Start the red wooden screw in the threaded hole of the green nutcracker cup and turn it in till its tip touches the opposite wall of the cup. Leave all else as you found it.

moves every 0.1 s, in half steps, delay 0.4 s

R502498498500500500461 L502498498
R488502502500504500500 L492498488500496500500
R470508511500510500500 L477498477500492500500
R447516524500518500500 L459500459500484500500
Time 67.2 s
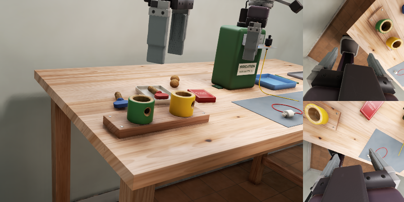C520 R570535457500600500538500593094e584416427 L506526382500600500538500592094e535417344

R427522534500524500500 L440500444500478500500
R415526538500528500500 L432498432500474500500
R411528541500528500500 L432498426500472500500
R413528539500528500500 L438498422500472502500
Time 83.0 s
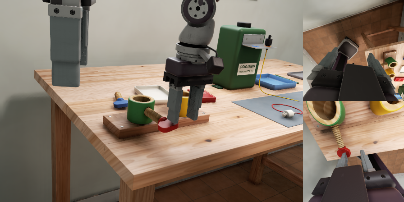C520 R520563402500600500585500553042e541438398 L474526342500600500489500599094e518417323

R496528498
R508486504
R518452511
R535446519
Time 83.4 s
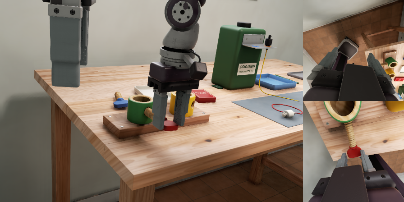C520 R513567397501600500585499553043e537444394 L474526341500600500489500599094e518417323

R545466527
R545496527
R535514521
R510504504
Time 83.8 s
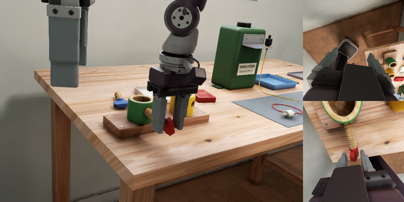C520 R514566398500600500585500553042e538443395 L474526341500600500489500599094e518417322

R482486487
R459482475
R455494471
R467526479
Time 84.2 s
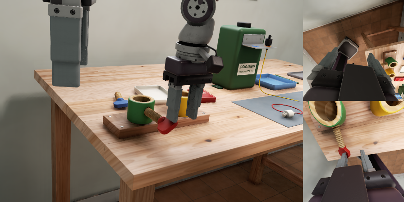C520 R521564403499600500585501553043e541439399 L474526341500600500489500599094e518417322

R482554489
R492552496
R496528498
R508484504
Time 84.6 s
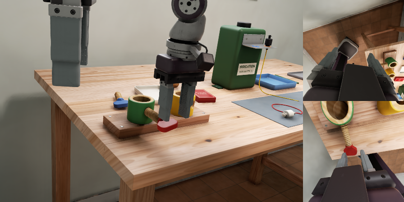C520 R515562399500600500585500553042e540439396 L474526341500600500489500599094e518417323

R518450509
R533448519
R545466527
R547494529
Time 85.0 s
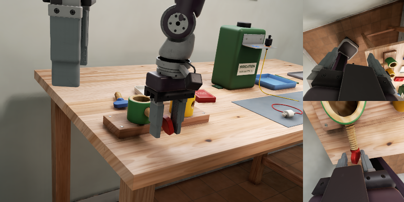C520 R512571398501600500585499553043e536448395 L474526342500600500489500599094e518417323

R537514523
R508506504
R480486487
R459480473
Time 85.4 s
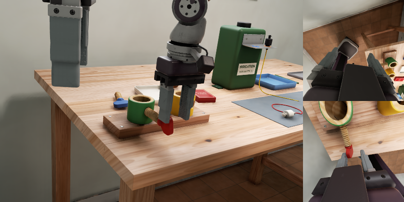C520 R517562401499600500585501553043e541439397 L474526341500600500489500599094e518417322

R457490471
R473496481
R492498492
hold
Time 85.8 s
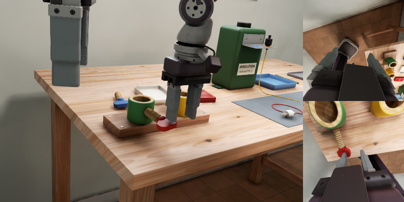C520 R519563403500600500585500553042e541439399 L474526342500600500489500599094e518417323

hold
hold
hold
R496530498
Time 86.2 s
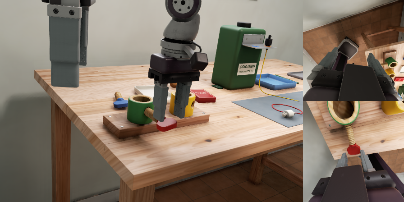C520 R513561398500600500585500553042e539439395 L474526341500600500489500599094e518417322

R492556496
R494554496502498500500
R496526498
R508486504500500502500
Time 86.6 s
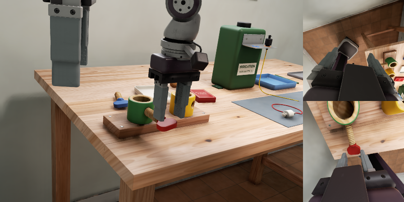C520 R513561399500600500585500553042e539439395 L474526341500600500489500599094e518417322

R518452509
R533448519
R545466527
R547496527
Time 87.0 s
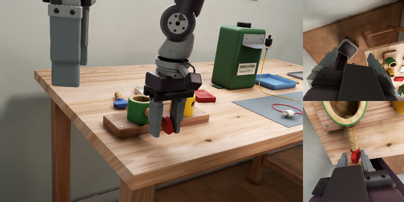C520 R512571398501600501584499554043e536447395 L474526341500600500489500599094e518417323

R537514521
R508504504
R480486487
R459482475
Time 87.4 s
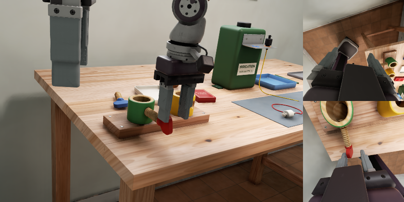C520 R517562402499600500585501553043e541439398 L474526341500600500489500599094e518417322

R457494471
R465526479
R482552489
R492550496
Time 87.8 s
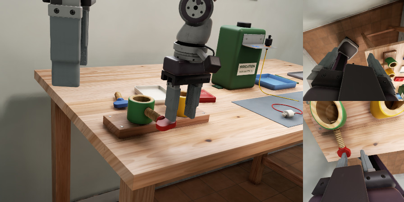C520 R519563403500600500585500553042e541439399 L474526342500600500489500599094e518417322

R498528500
R508486504
R518452509
R533448519
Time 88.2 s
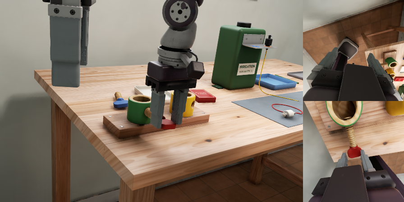C520 R512567399501600501585499553043e537444395 L474526341500600500489500599094e518417323

R545466527
R545496529
R535514523
R508504504
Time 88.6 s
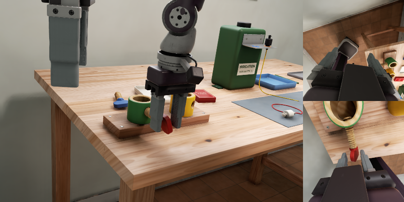C520 R513566400500600500585500553042e538443396 L474526341500600500489500599094e518417322

R480486487
R459482473
R457494471
R467526477
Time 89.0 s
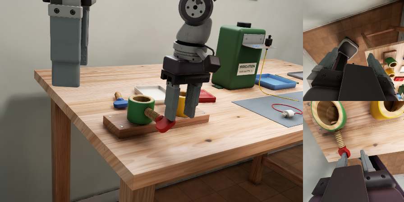C520 R520564405499600500585501553043e541439400 L474526341500600500489500599094e518417322

R480552489
R492550496
R496528500
R508486504
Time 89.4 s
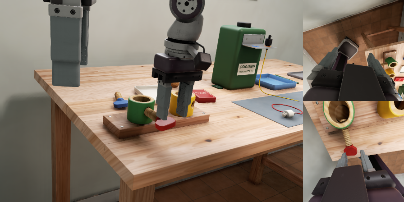C520 R514562401500600501585500553042e540439396 L474526341500600500489500599094e518417323

R518452509
R533448519
R545466527
R545494529
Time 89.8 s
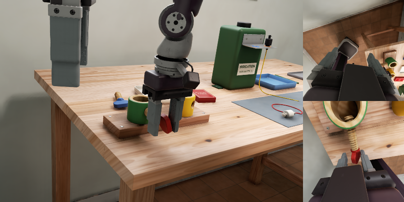C520 R511571399500600500585499553043e536448396 L474526342500600500489500599094e518417323

R537514523
R508506504
R482486487
R459480473
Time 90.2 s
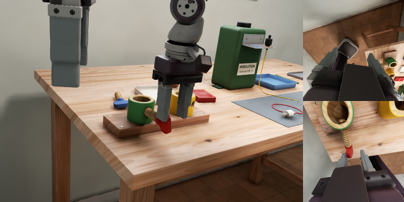C520 R516562403499600500585501553043e540439398 L474526341500600500489500599094e518417322

R455494471
R465526477
R482554489
R492552496
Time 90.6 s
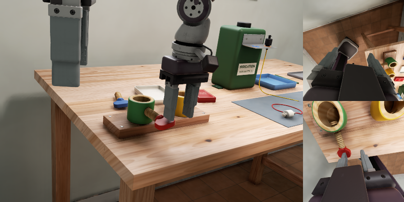C520 R518563404500600500585500553042e541439399 L474526342500600500489500599094e518417323

R496528498
R506486502
R518452509
R535448519
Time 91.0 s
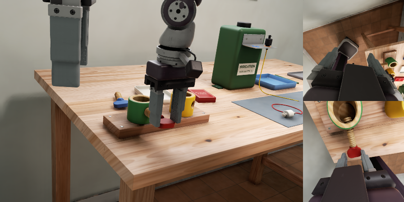C520 R512567400501600501585499553043e537445396 L474526341500600500489500599094e518417323

R545466527
R545494529
R535514523
R508506504
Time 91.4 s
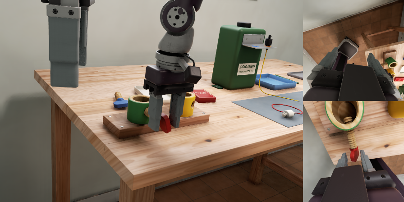C520 R512566401500600500585500553042e538443397 L474526341500600500489500599094e518417322

R480486487
R459482475
R457490471
R473496481
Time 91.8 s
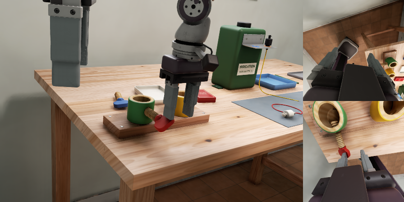C520 R520564406499600500585501553043e541439401 L474526341500600500489500599094e518417322

R490496492
hold
hold
hold
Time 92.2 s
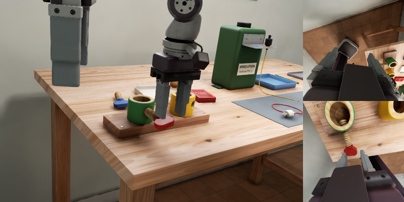C520 R513562402500600500585500553042e540439397 L474526341500600500489500599094e518417323

hold
R496530496
R492556494
R496552494
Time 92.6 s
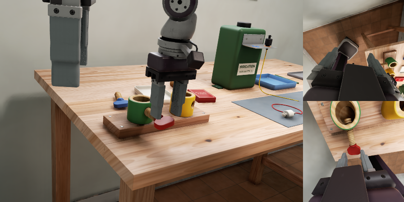C520 R512561401500600500585500553042e539439396 L474526341500600500489500599094e518417322

R498528498
R508486504
R518452509
R533448519
